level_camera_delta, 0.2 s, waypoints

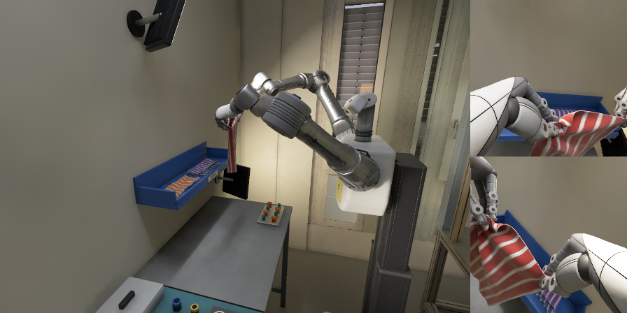R 5 188 1376, -13 99 0, -99 -13 -2, 0, tips 17 43 135, 24 54 136, 7 52 136, -11 52 132. L -38 189 1207, 11 70 70, 99 -1 -15, 0, tips 16 -38 136, 26 -52 135, 6 -54 137, -11 -51 131. Base. Camera 831, 0 28 96, 100 1 0

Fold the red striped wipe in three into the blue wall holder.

R500500499499500501500t503524490i497486494m499492496r500500500 L500499499499500500500t503473490i496513495m500509495r500500500 B500500500
